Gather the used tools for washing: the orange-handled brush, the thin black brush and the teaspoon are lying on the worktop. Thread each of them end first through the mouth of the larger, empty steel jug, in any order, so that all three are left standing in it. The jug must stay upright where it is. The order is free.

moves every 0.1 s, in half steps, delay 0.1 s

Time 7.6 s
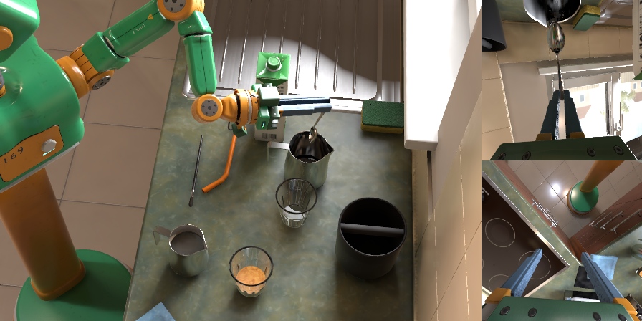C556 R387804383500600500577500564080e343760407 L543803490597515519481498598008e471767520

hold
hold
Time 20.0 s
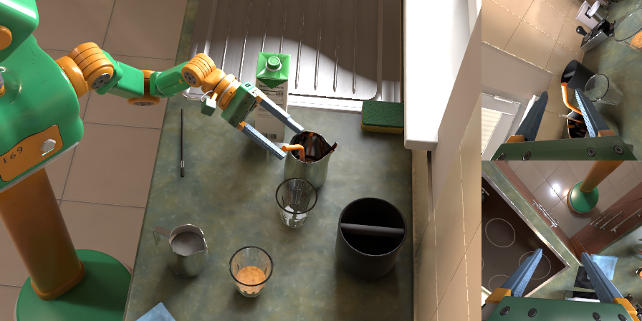C556 R386804383500600500577500564080e344760406 L525820476578524442451581468056e446841528

L495500504503500503500
L488498510509500510500
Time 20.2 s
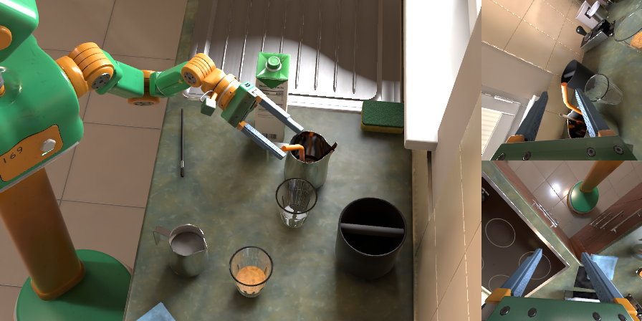C556 R386804383500600500577500564080e344760406 L525820476578525442450581469056e446840528

L481498512515500516500
L479500513521498521500
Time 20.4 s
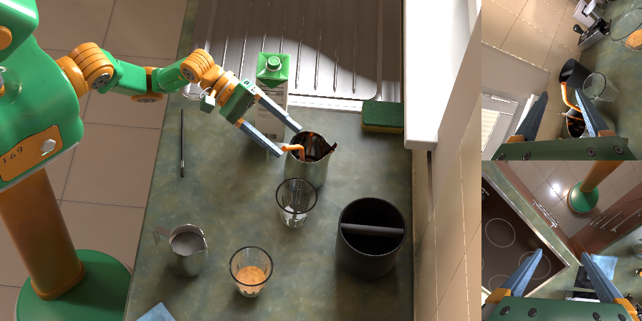C556 R386804383500600500577500564080e344760406 L523820477576533444446580473056e449838530

L479502513524498524500
L478504511525498526500
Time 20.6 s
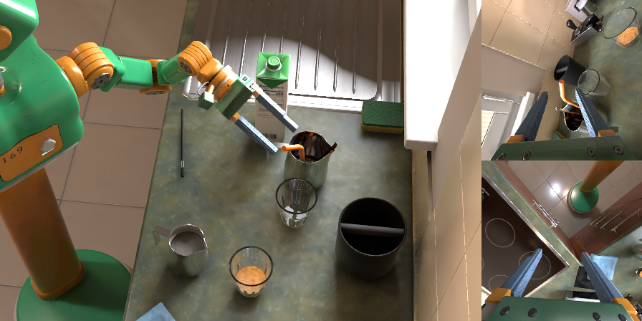C556 R386804383500600500577500564080e344760406 L521820479573545448439576480056e455833532

L476506511527498527500
L476508511526496525500
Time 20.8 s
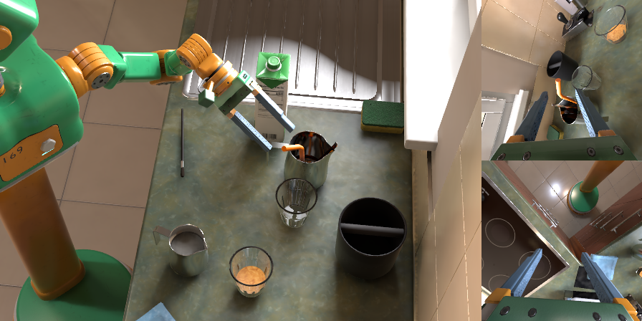C556 R386804383500600500577500564080e344760406 L519821480568557454431571486056e461826534

L474508510525496526468
L471510509525498526500
